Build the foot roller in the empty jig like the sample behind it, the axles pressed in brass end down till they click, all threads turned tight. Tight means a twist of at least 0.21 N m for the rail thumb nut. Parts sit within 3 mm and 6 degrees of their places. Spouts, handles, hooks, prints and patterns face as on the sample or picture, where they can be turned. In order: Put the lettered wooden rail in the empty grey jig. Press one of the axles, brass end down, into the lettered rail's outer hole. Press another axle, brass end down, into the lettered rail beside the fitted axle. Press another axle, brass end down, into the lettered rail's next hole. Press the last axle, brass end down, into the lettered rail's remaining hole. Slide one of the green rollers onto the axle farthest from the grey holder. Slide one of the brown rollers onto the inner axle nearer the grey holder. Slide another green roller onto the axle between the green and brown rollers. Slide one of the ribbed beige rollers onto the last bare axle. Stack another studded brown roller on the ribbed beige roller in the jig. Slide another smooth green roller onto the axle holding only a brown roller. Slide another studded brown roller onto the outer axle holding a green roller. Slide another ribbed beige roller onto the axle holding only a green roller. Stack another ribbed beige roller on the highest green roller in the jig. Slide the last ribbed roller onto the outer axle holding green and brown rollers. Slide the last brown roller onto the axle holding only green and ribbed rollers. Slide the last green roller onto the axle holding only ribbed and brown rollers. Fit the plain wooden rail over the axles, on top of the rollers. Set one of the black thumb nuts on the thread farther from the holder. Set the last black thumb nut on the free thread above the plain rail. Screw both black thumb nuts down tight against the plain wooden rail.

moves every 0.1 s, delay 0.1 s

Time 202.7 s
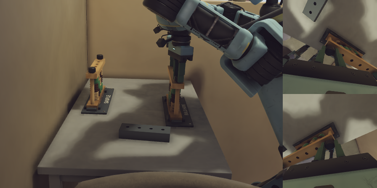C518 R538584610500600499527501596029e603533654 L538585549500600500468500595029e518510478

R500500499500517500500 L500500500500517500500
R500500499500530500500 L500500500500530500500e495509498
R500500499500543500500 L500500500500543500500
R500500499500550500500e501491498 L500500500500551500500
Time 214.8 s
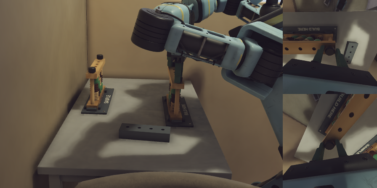C518 R538584610500600500439500421037e605519649 L538585549500600500486500401037e510530478

R500501500500446500500 L500500500500447500500
R500500499500446500500 L500500500500446500500e503491500
R500500500500447500500 L500499500500447500500
R500500500500447500500e499507502 L500500500500447500500e502493500
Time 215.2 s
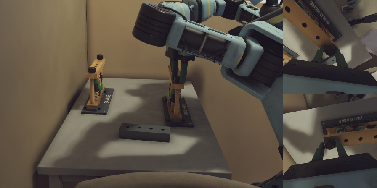C518 R538584610499600500517500401037e604524651 L538585549500600500563500422037e511526477

R500500500500446500500 L500500500500447499500
R500500500500446500500 L500500500500447499500e503492500
R500501500500446500500 L500500500500446500500
R500500500500446500500 L500500500499446500500e503492501
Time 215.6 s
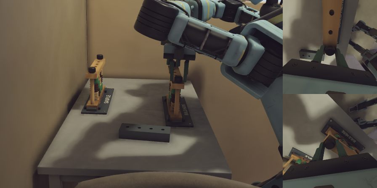C518 R538584610499600499583500445037e604528653 L538585549501600500600499491037e512522477

R500500500500446500500 L500500500500447500500
R500500500500446500500e498505500 L500500500500447500500
R500500500500446500500 L500499500500446500500
R500500500500447500500 L500500500500447500500e504490500
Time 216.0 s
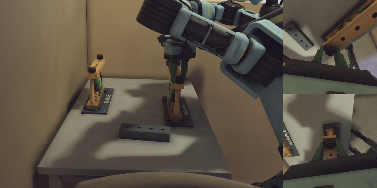C518 R538584610500600499597501524037e603531653 L538585549500600500574500567037e514518477

R500500500501446500500 L500500500500446500500
R500500500501446500500 L500500500500446500500e505490500
R500500499500452499500 L500500500500453500500
R500500500500463500500 L500500500500464500500
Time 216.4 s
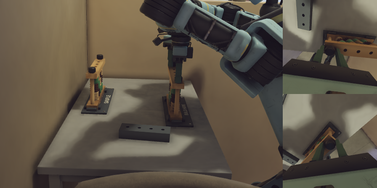C518 R538584610500600499549501587037e602534654 L538585549500600500502500600037e517513478

R500500500500477500500 L500500500500477500500
R500500500500490500500 L500500500500490500500
R500500500
hold
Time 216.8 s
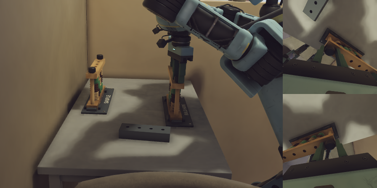C518 R538584610500600499513501599037e602536654 L538585549501600500465501594037e518510478

hold
R500500500500500500480 L500500500500500500480
hold
hold
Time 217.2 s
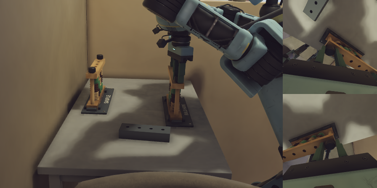C518 R538584610500600499513501599031e602536654 L538585549501600500465501594029e518510478

hold
R500500499500506500500 L500500500500506500500
R500500499500517500500 L500500500500517500500e496507499
R500500499500531500500e501493499 L500500500500531500500
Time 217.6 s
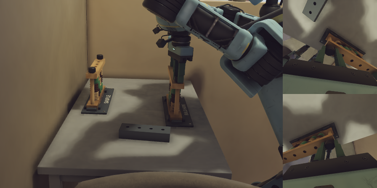C518 R538584610500600500520500598029e602536654 L538585549500600500472501596029e518510478

R500500499500544500500 L500500500500544500500
R500500499500551500500 L500500500500551500500e494512499
R500500499500554500500 L500500500500553500500
R499500499500555500500e502492499 L500500500500554500500
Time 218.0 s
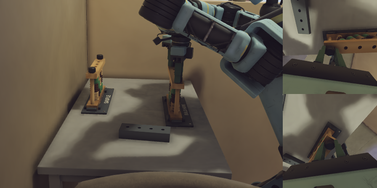C518 R538584610500600500577500564029e603533654 L538585549500600500538500593029e516515477

R500500499500554500500 L500500501500554500500
R500500499500554500500 L500500501500553500500e495511500
R500500499500554500500 L500500501500554500500
R500500499500554500500e502491498 L500500501500554500500e495511499
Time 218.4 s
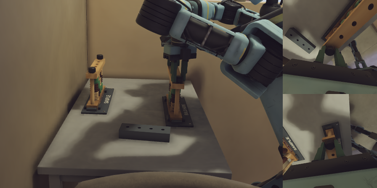C518 R538584610500600499599500487029e603530653 L538585549500600500593500536029e514519477

R499500499500554501500 L500500501500553500500
R499500500500554501500 L500500501500553500500e496510501
R499500500500554501500 L500500501500554500500
R499500500500554501500e502490497 L500500501500554500500e497508501
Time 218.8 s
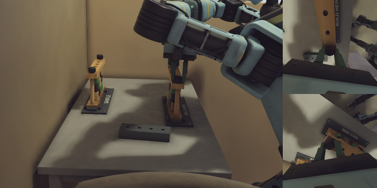C518 R538584610500600499558499419029e604527652 L538586549500600500590500457029e512524477

R499500500500554501500 L500500501500554500500
R499500500500554501500 L500500501500553500500e497509501
R499500500500554501500 L500500501500553500500
R499500500500553500500e501488495 L500500500500553500500e497510500
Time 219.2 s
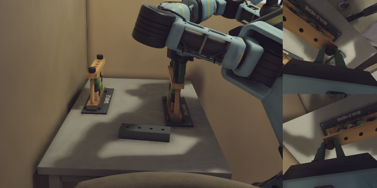C518 R538584610500600499480499402029e604523651 L538586549500600500531500405029e511527478

R499500501500554500500 L500500501500554500500
R500500501500555500500 L500500501500554500500e498507502
R500500501500554500500 L500500501500554500500
R500500501500553500500e501487493 L500500500500553500500e498509501
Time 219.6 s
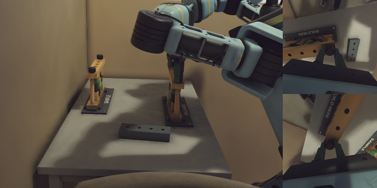C518 R538584610500600499415499448029e605518649 L538586549500600500452500412029e510531478

R500500500500554500500 L500500500500553500500
R500500500500554500500 L500500500500554500500e498509502
R500500500500554500500 L500500500500554500500
R500500500500548500500 L500500500500547500500e498508500
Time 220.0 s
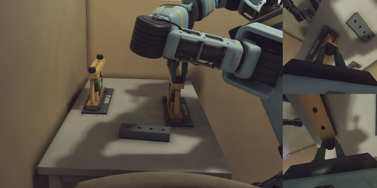C518 R538584610500600500404500527029e605513646 L538586549500600500403500476029e509535479

R501500500500536500500 L500500500500536500500
R501500500500523500500 L500500500500523500500
R501500500500510500500 L500500500500510500500
R500500500
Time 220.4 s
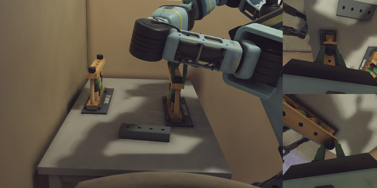C518 R538584610500600500427500568029e605509643 L538586549500600500402500522029e508537479

hold
R500500500500500500500
R500500500500500500510 L500500500500500500510
R500500500500500500508 L500500500500500500508
hold
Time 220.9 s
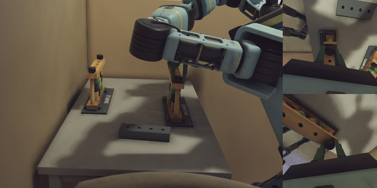C518 R538584610500600500427500568037e605509643 L538586549500600500403500522036e508537479

hold
R500500500500494500500 L500500500500494500500
R500500500500482500500 L500500500500483500500
R500500500500468500500 L500500500500470500500e500498498
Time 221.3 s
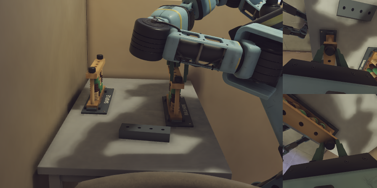C518 R538584610500600500422500563037e605509643 L538586549500600500401500515037e508536479

R500500500500456500500 L500500500500457500500
R500500500500449500500 L500500500500449500500e501494498
R500500500500446500500 L500500500500446500500
R500500500500445500500e499510506 L500500500500446500500e502493499
